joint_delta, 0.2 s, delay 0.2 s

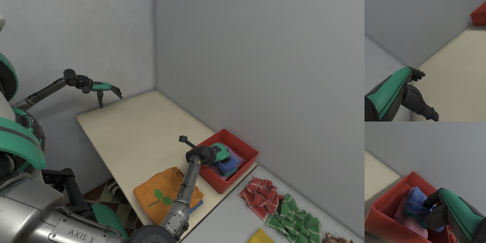R joints 54 53 -67 88 24 -38 56, 629 -274 106, 29 0 -96, 96 1 29, 7, tips 13 38 123, 21 59 125, 5 61 125, -13 56 122, -27 57 109. L joints -15 32 15 133 28 -67 13, 425 317 164, 21 1 -98, -98 0 -21, 96, tips 15 10 124, 21 -104 125, 4 -104 125, -12 -105 122, -28 -103 103. Torso joints 311. Base. Camera 166 -516 707, 54 55 -63, 76 -65 8

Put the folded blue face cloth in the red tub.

R526486484472572480445493t503506498i499496499m500496499r500500499l500502500 Lt500500500i500501500m500500500r500500500l500500500 B500500500
